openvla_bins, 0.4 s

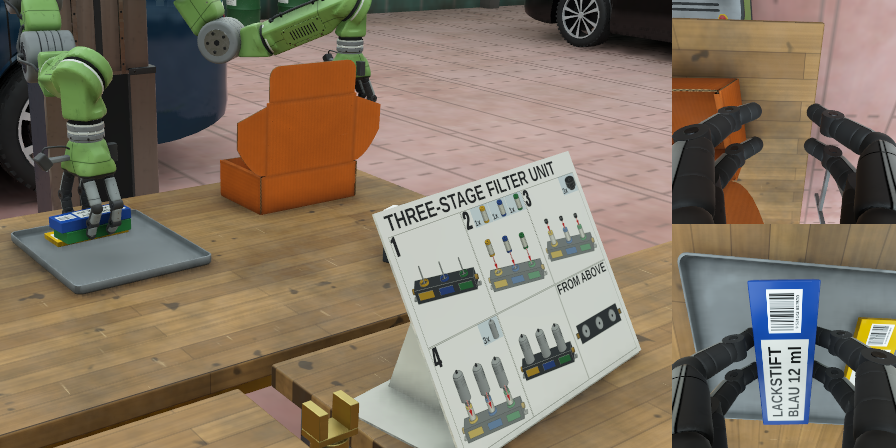R -415 0 1558, -3 94 33, -69 -26 67, 43, tips 19 -29 146, 18 30 146, -18 29 147, -18 -29 146. L 28 -241 2085, -2 95 32, 80 -18 57, 40, tips 19 28 147, 18 -28 147, -18 -28 146, -18 29 146. Base. Camera 602, 3 -94 -33

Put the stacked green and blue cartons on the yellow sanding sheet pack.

116 120 163 128 133 130 56 128 128 128 128 128 128 128 128 128 128 128 128 128 128 128 128 128 128 81 128 128 128 128 128 128 128 128 128 128 128 128 128 128 128
